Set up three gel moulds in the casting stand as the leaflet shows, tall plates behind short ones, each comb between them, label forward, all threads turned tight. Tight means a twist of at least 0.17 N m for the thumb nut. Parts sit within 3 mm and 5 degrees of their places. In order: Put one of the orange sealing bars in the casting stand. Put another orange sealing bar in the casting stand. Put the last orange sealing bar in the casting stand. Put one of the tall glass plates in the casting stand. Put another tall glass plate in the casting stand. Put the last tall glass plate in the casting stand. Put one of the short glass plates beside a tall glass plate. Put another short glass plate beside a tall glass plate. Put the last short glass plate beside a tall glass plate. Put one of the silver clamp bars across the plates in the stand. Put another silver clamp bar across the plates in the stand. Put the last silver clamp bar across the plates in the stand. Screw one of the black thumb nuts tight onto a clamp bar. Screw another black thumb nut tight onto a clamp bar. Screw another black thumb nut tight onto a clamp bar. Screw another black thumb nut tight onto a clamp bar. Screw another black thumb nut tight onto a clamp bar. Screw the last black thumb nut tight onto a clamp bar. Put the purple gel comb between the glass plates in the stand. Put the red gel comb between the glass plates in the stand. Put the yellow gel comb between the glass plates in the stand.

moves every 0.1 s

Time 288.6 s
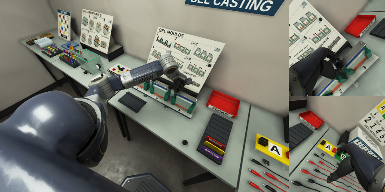C549 R637605261500600500560500580096t515488623i521606624m504606625r487607622l472604602e610594173 L550624369500600500422500437015t516470624i526440626m506441624r490458556l478458551e455592339 E537549

L500499498500505500500
L500499498500506500500
L500499498499506500500
L500499498499506500500
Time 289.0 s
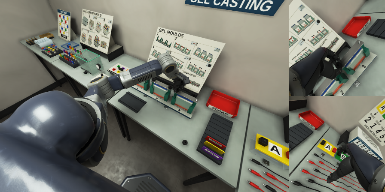C549 R637605261500600500560500580096t515488623i521606624m504606625r487607622l472604602e610594173 L550624369500600500417499444015t516470624i525440626m506441625r490458556l478458551e455592339 E537549

L500499498500506500500
L500499498500506500500
L500500498500506500500t498472488i495518492r500499500
L500500498500506500500
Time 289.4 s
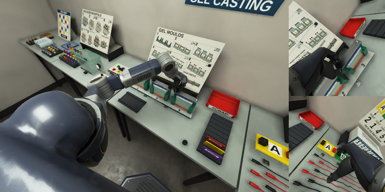C549 R637605261500600500560500580096t515488623i521606624m504606625r487607622l472604602e610594174 L551624369500600500413500451015t517470624i524440625m506441624r490457556l478458551e454592339 E537549

L499499498500505500500
L499499499500503500500
hold
L499499499500501500500
hold
Lt497472488m500510495
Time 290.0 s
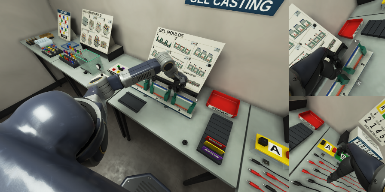C549 R637605261500600500560500580096t515488623i521606624m504606625r487607622l472604602e610594174 L551624369500600500411500454015t517471624i523440625m506441624r490457556l478458551e454592339 E537549

Lt497478493i498514495m500508497
Lt499492498i499505498m500503499
Lt500501500i500499500m500499500
Lt500502500i500498500m500498500
Lt499503500i500497500m500497500
L499499499t499504500i500496500m500496500
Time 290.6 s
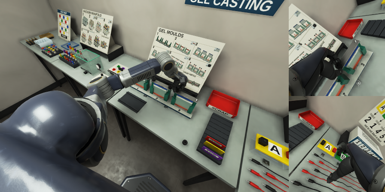C549 R637605261500600500560500580096t515488623i521606624m504606625r487607622l472604602e610594174 L551623369500600500411500454021t517473624i524437626m505438625r490457556l478458551e454592339 E537549

Lt499506500i500492500m500490500r500502503l500502503
Lt499503500m501491500r500503504l500501503
Lm501495500r500502506l501502506
Ll500501504
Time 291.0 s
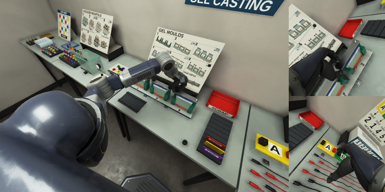C549 R637605261500600500560500580096t515488623i521606624m504606625r487607622l472604602e610594174 L551623369500600500411500454034t516478624i524429626m506429625r490460560l478460554e454592339 E537549

Ll500500503
Lr500500502l500500502
L499499499r500500502
L499498499r500500502
L499497500r500500502l501500501e500495502
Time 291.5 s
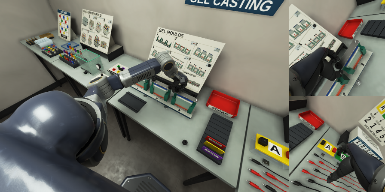C549 R637605261500600500560500580096t515488623i521606624m504606625r487607622l472604602e610594174 L551623369500600500411500454034t516478624i524429626m506429625r490460565l478460558e454592339 E537549

L499491499
L499485497
L502485489500498500500l500501501
L504489478500496500500
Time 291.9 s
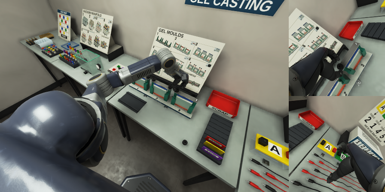C549 R637605261500600500560500580096t515488623i521606624m504606625r487607622l472604602e610594174 L551618367500600500412500453034t516478624i524429626m506429625r490460566l479461559e454589340 E537549

L505497464500494499500
L504506453500492499500
L502514449501490499500e504511496
L501520448501489499500e508515494
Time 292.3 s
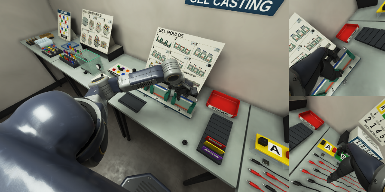C549 R637605261500600500560500580096t515488623i521606624m504606625r487607622l472604602e610594174 L553620349501600501418501443034t516478624i524429626m506429625r490460566l479461560e456592339 E537549

L500523448501489499500e513520492
L499524448500488499500e518522490
L499524449500488499500e522522489
L500523449501489499500e527521488
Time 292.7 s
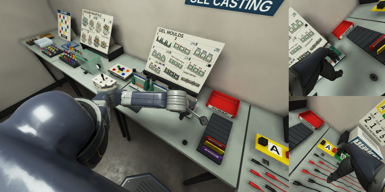C549 R637605261500600500560500580096t515488623i521606624m504606625r487607622l472604602e610594174 L553631326502600502429503430034t516478624i524429626m506429625r490460566l479461560e463602335 E537549

L500521450501490500500e531520487
L500519452501491500500e532518485
L499515462500493499500e526514486
L499510473500495500500
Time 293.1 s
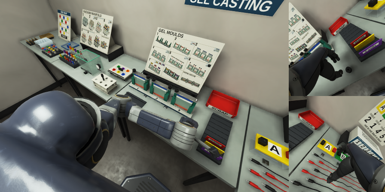C549 R637605261500600500560500580096t515488623i521606624m504606625r487607622l472604602e610595174 L554639306503600504439504421034t516478624i524429626m506429625r490460566l479461560e475610329 E537549

L499505486
hold
hold
hold
L499500500
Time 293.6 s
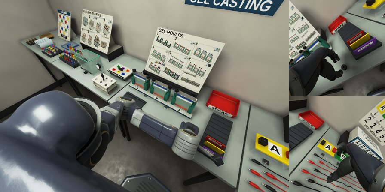C549 R637605261500600500560500580096t515488623i521606624m504606625r487607622l472604602e610594174 L554641302502600504441504420034t516478624i524429626m506429625r490460566l479461560e478611327 E537549

L499501500
L500509500500500499500
L500518501
L500522501
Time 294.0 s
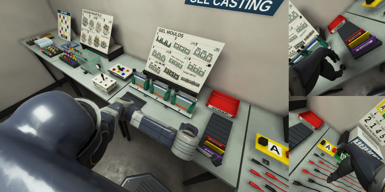C549 R637605261500600500560500580096t515488623i521606624m504606625r487607622l472604602e610594174 L554645303503600504441504420034t516478624i524429626m506429625r490460566l479461560e476612326 E537549

L499521501t499497501i500505500m500504501
L499516500t499496501i500506500
L499511499t499496500i500506500m500505500e497500500
L499505500t500494500i500506500m500506500
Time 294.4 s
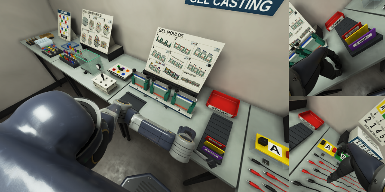C549 R637605261500600500560500580096t515488623i521606624m504606625r487607622l472604602e610594174 L554652303503600503441504420027t515475625i524434626m506432626r490460566l479461560e474614325 E537549

Li500506500m500506500
Lt500495500i500506500m500506500
Lt500498499i500502499m500506499
L499503501t501493499i500503499m500502499
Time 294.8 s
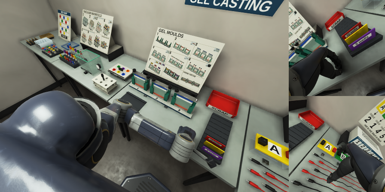C549 R638606261500600500560500580096t515488623i521606624m504606625r487607622l472604602e610595174 L555652303503600503441504420020t515474625i524439626m506439626r490460566l479461560e474614326 E537549

Lt501487497i499505498m500503498r500500498l500499498
Lt502481495i499507498m499506497r500500497l501500497
Lt502481495i498508498r500500497l501500497
L499501501m500507497r500500497l501499497
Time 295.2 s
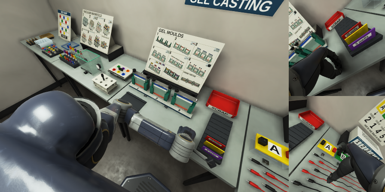C549 R638605261500600500560500580096t515488623i521606624m504606625r487607622l472604602e610595174 L555652303503600503441504420017t515472624i524440626m506439625r490460563l479461557e474614326 E537549

L499495502i498509497m500508497r500500497l501500497
L500488504t501483495r500500497l500500498
L504482511r500500497l500500498
L508479520
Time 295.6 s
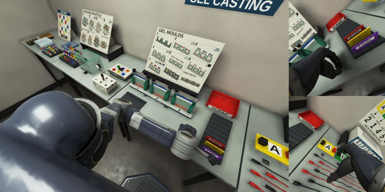C549 R637605261500600500560500580096t515488623i521606624m504606625r487607622l472604602e610594174 L555648305503600503441504420017t515471625i524440626m506439625r490460560l479460554e474613326 E537549

L512474531r500499498l500499498e504484513
L515469539e505479516
L516467542e506477516
L517466542499500500500t500483495r499499498l500499499e507477515
